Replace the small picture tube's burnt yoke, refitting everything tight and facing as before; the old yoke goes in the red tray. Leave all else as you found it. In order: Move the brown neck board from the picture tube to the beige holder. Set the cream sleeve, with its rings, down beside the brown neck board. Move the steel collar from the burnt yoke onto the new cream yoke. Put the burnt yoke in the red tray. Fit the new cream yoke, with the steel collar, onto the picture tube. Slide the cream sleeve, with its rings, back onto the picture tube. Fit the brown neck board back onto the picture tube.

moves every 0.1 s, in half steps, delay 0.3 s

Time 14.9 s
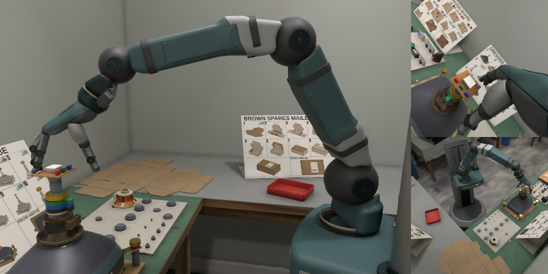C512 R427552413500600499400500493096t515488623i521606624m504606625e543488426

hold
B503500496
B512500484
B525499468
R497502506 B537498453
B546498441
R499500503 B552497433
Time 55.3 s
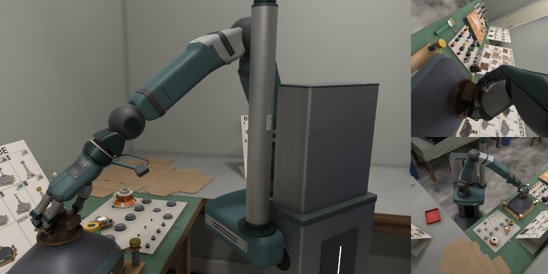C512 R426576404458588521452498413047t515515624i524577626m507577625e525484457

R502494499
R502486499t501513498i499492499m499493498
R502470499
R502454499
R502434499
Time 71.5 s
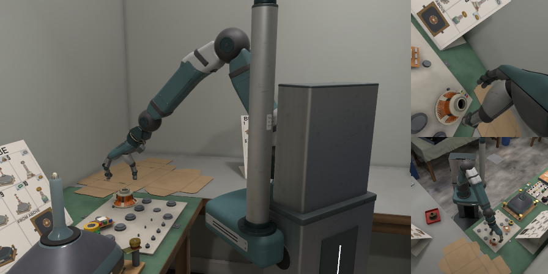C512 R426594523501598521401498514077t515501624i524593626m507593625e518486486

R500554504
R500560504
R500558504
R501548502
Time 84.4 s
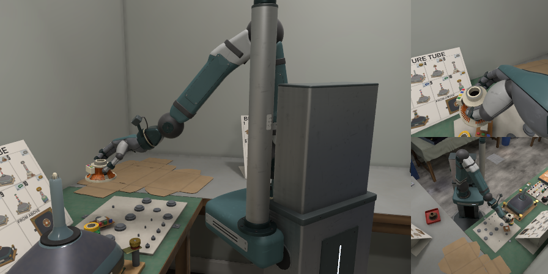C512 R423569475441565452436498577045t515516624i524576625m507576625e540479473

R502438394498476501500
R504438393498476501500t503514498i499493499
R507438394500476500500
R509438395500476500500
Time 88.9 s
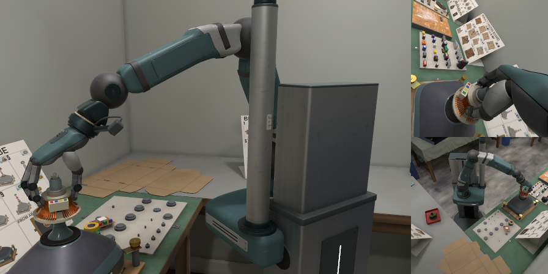C512 R425564403495600503415498447043t516517624i524574625m506575625e524484459

R505506497518468517500
R505506497517470518500
R505506497518470520500
R506508499516470521500
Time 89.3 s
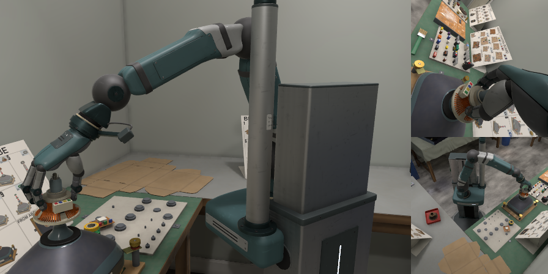C512 R425565403482597514429498429043t516517624i524574625m506575625e526484459

R504510500517472523500
R504512500515474524500
R504514500514474526500
R505516502513474529500
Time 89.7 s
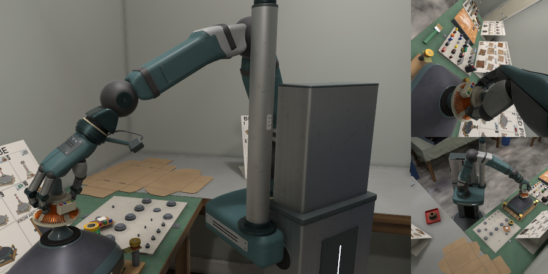C512 R426566403465591520446498416043t516517624i524574625m506575625e528483459

R505516502513476529500
R505518502512478530500
R505520502510480531500
R505528502508484528500
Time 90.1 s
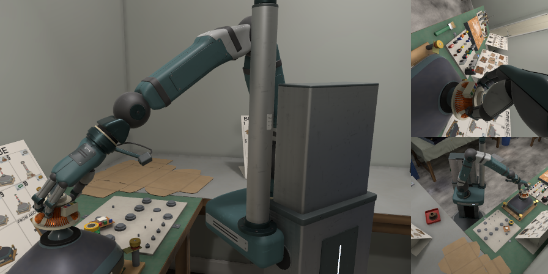C512 R426568403444580520464498407043t516517624i524575625m506575625e530482460

R503534501506490520500
R500534500
R500528500502498504500
R500518500
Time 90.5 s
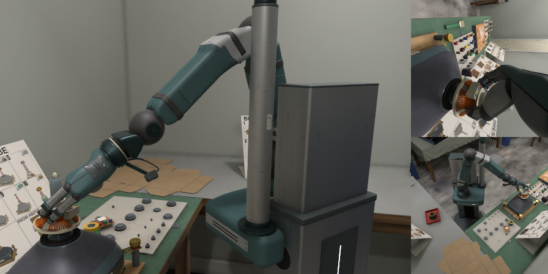C512 R427572403427566517476498403043t515517624i524575625m506575626e529482460

R500510500500500500500
R497502499
Rm499493497
R497500499499502498500
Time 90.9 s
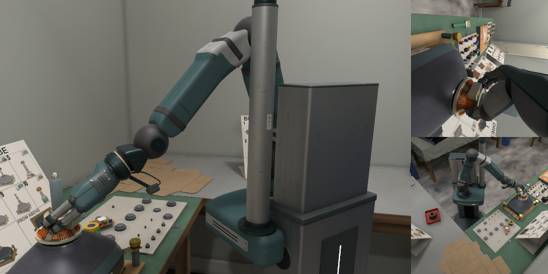C512 R427576403425563517478499403043t515517624i524575625m507575626e528483458

R496500500496506488500
R495498498493512479500
R493496499491516475500
R493496499492516477500
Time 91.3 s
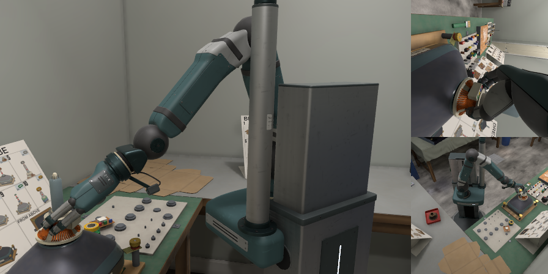C512 R427576403426565517477499403043t514517624i524575625m506575625e528483458

R496496500494510485500
hold
hold
R497500499t501509499i499496499m500495499
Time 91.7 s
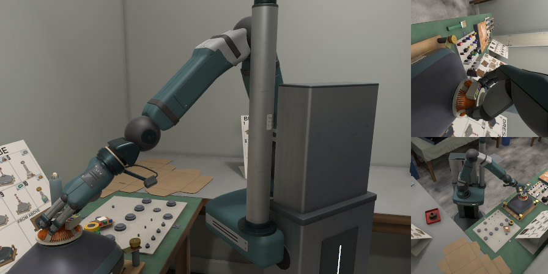C512 R427576403439577520468499405043t515517624i524575625m506575625e527483458

Rt500503500i500499500m500498500
Rt500499500i500501500m500501500
Rt500497500i500503500m500503500
Rt500495500i500505500m500505500
Rt500491500i500510500m500510500
Rt500493500i500508500
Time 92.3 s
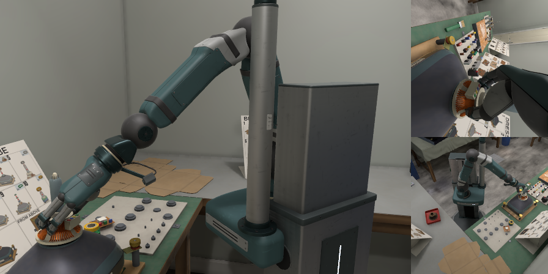C512 R426576403440577520467499406046t515515624i524577625m506576625e527483458

Rt500497500m500505500
Ri500501500
hold
hold
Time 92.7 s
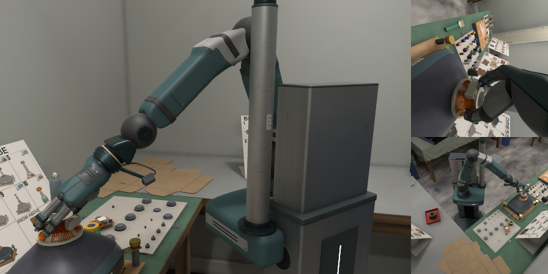C512 R426576403440577520467498406064t515507624i524586625m506586625e527483458

hold
R500496500
R500480500
R501458502
R501434502
R500418500
R500410500
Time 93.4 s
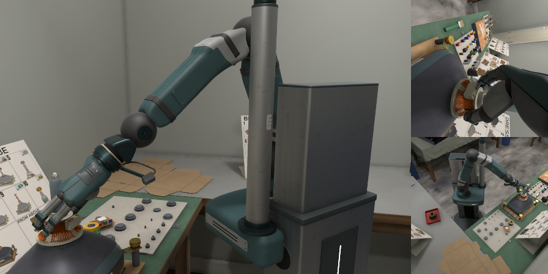C512 R426573403440577520467498406064t515508624i524586625m506586625e529483459

R500410500
R498416505
R498430513500502500500
R496452531500506500500
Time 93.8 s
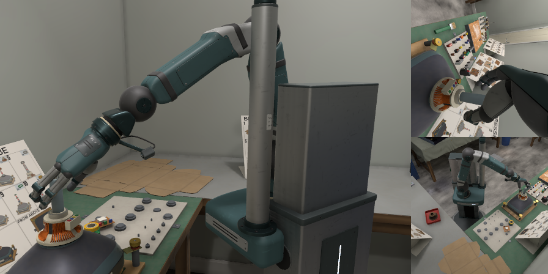C512 R426557403440577520467498406064t515508624i524586625m506586625e535481463

R492472552499512498500
R489496576498518496500
R486510592497522495500
R485526594495526491500
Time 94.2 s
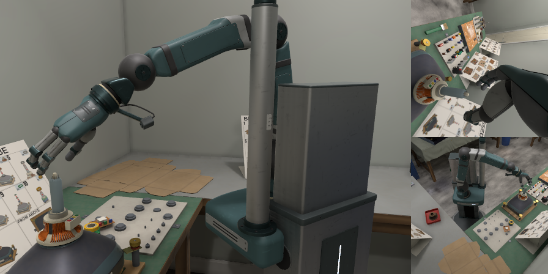C512 R426544407441577521464498407064t515508624i524586625m506586625e540480466

R485538590492530486500
R484548577491532482500
R485550565488532482500
R486552555486530483500
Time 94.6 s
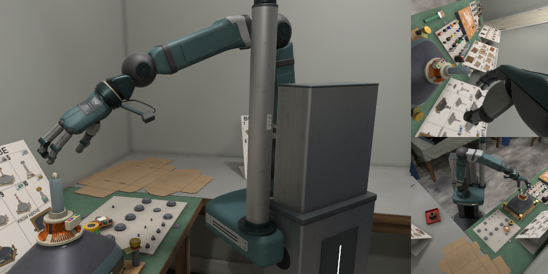C512 R424547424449581528449498414063t515508624i524586625m506586625e541479469

R488552550484530483500
R490550549485530485500
R491548546483532486500
R492548545484532488500
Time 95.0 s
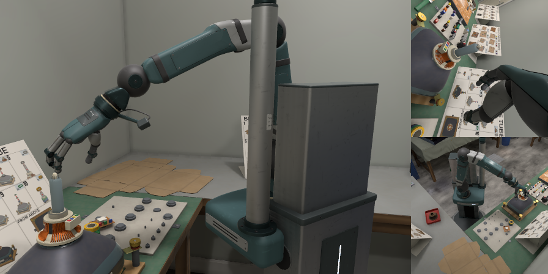C512 R422558437466589529431498428063t515508624i524586625m506586625e536480468

R492546545484532488500
R491546543484532491500
R491544543482532492500
R493544542483532493500
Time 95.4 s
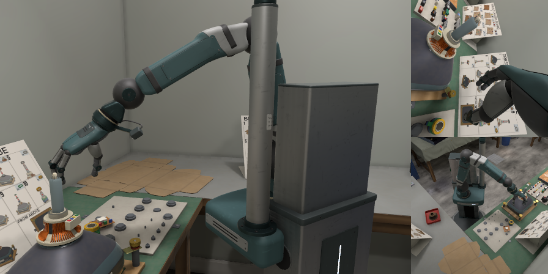C512 R421568445482595524416498445063t515508624i524586625m506586625e530481468

R493544542483532493500
R493544542483532493500
R495546541482532496500
R497554540483532498500
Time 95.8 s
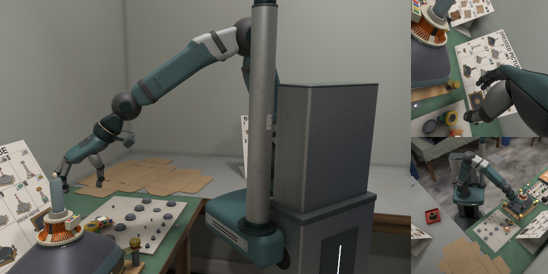C512 R419578453492599515406498466063t515508624i524586625m506586625e525483469

R496562539484530500500
R496562527490520499500
R499550514495510498500
R501528506
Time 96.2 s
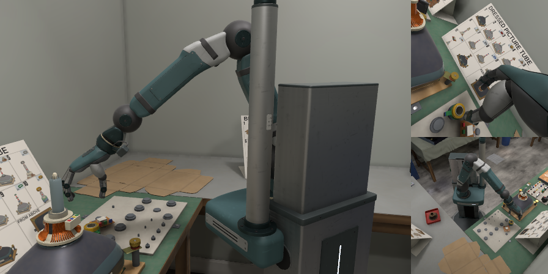C512 R419588461497600504401498489063t515508624i524586625m506586625e518485470

hold
hold
hold
R500518500t500505500i500495500m500495500
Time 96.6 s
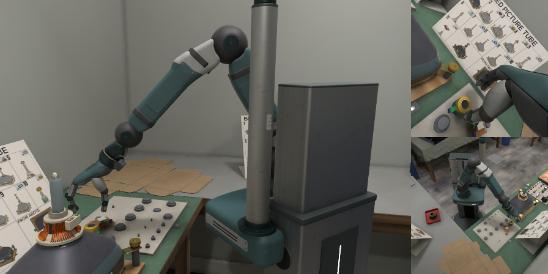C512 R418597463498600500400498496063t515508624i524586625m506586625e514487471

R501538502
R501552502t500501500i499500500m500499500
R501550502t500505500i499498500m500498500
R501540502t501500500i499500500m500500501
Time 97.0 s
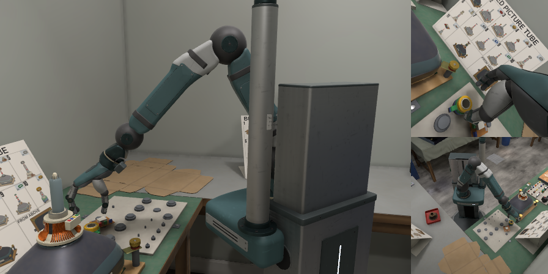C512 R418601463498600500400498496057t515511624i524583626m506583625e512488471

R500526500t501505500i500497500m500497500
R500512500t500499500i501500500m500499500
Ri501499500
hold
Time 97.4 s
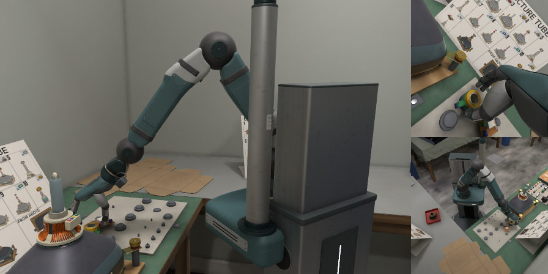C512 R418609464498600500400498496053t515513624i523582626m506582626e506491471

hold
Rt500505500i500495500m500495500
hold
Ri500495500m500495500
Rt500504500i500494500m500495500
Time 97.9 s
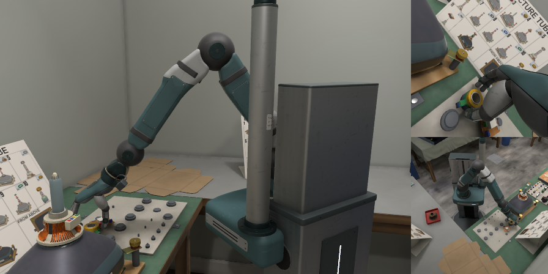C512 R418610464498600500400498496052t515513624i524580626m506580625e506491470

Rt500504500i500494500m500495500
Rt500504500i500494500m500495500
Rt500504500i500494500m500495500
Rt500499500i500499500m500495500
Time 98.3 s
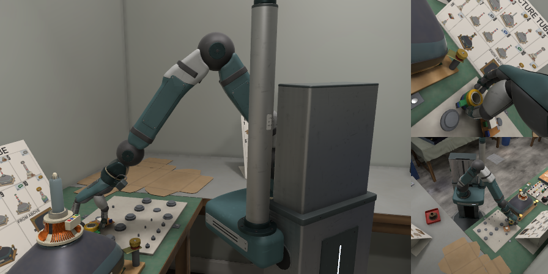C512 R418609464498600500400498496038t515519624i524572626m506573625e506491471

Rt500504499i499497499m500498499
Rt501515497i499493498m500495498
Rt502525494i498489497m500492497
Ri498489497m500491497
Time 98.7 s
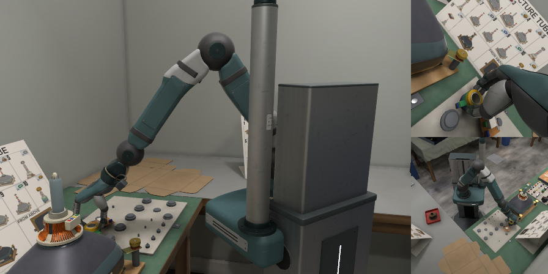C512 R418609464498600500400498496035t515519625i524570626m506569625e506491471

R500492500t502523494i498487497m500490497
R500478500t502523494
R500456500t502524493m500489496
R501438497
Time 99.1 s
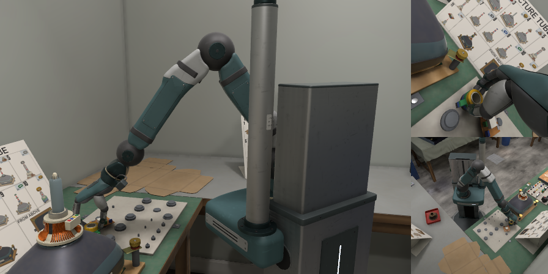C512 R418609464498600500400498496032t515522624i524569625m506569625e506491471

R502426487500498500500t502526492i498486496m499488495
R503424476500496500500m499488496
R503422464500492500500
R505418454500490500500
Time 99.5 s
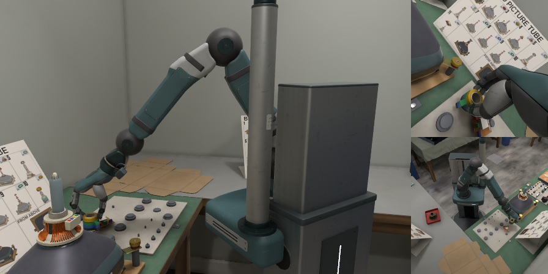C512 R418598463498600500400498496031t516522624i524569626m506569625e514487471

R506412444500488500500
R508410439500488500500
R507408437500486500500
R508408439500486500500
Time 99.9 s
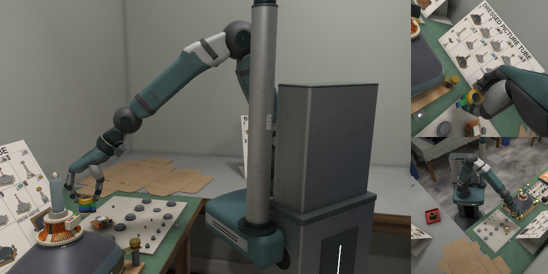C512 R419581454498600500401498489031t516523624i524569626m506569625e524483469

R508408439500488500500
R507410437499488498500
R506410435499488498500
R507412433500486500500
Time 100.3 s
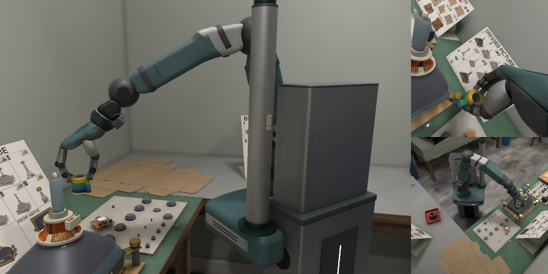C512 R421562442498600500402498479031t516523624i524569626m506569625e531481468

R508422423500484500500
R511438410500482500500
R511458403500482500500
R514476399498480501500
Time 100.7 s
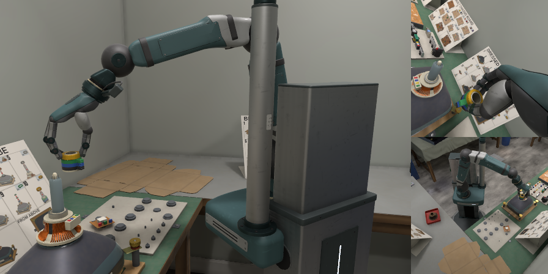C512 R422545429498600500405498470031t516523624i524569626m506569625e533481467

R513488409498484501500
R510496426498486501500
R507500453
R506500477500496500500t501525493
